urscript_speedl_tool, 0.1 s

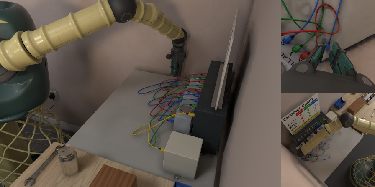R 216 642 1204, 0 100 0, -32 0 95, 20. Base. Camera 709, 0 55 83, 100 0 0

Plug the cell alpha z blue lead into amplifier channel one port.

speedl(in_tool([-0.007, 0.002, 0.104, 0.00, 0.00, 0.00]), a=5)
rq_move(210)
set_base([0.000, 0.000, 0.00])
